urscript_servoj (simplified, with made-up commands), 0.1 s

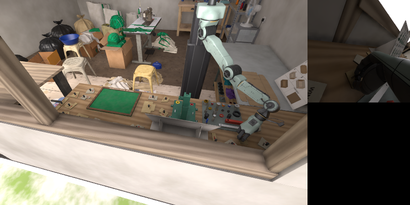R joints -31 59 30 -37 -87 87, 772 279 28, 0 0 -100, 58 -82 0, 19, tips 20 37 148, 31 75 150, 8 76 149, -13 48 79. Torso joints 580. Base. Camera 1374 -232 886, -70 -13 -70, -16 99 -2
servoj([-0.5455, 1.0319, 0.5285, -0.6415, -1.5212, 1.5215])
rq_move(213)
set_thumb([0.020, 0.037, 0.148])
set_index([0.031, 0.075, 0.150])
set_middle([0.008, 0.076, 0.149])
set_ring([-0.013, 0.048, 0.079])
set_torso([0.580])
set_base([0.000, 0.000, 0.0000])

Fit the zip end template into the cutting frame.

servoj([-0.5454, 1.0298, 0.5329, -0.6412, -1.5225, 1.5202])
set_thumb([0.020, 0.036, 0.148])
set_index([0.031, 0.074, 0.150])
set_ring([-0.013, 0.048, 0.080])
